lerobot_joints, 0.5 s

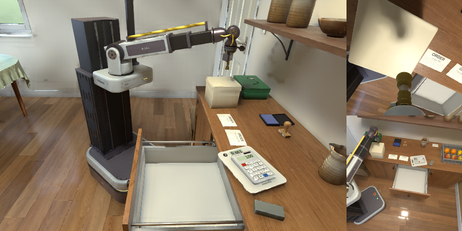R joints -29 103 89 100 0 -103 121, 623 311 455, 0 0 -100, 100 -5 0, 40. Torso joints 573. Camera 1162 -745 806, -57 65 -50, 74 67 3
{"j1.pos": -28.5, "j2.pos": 103.0, "j3.pos": 88.6, "j4.pos": 100.2, "j5.pos": -0.1, "j6.pos": -103.0, "j7.pos": 121.3, "grip.pos": 100, "t1.pos": 573.5}

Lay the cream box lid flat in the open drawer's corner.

{"j1.pos": -32.1, "j2.pos": 103.1, "j3.pos": 85.4, "j4.pos": 96.9, "j5.pos": -0.1, "j6.pos": -103.1, "j7.pos": 127.9, "grip.pos": 100, "t1.pos": 573.5}
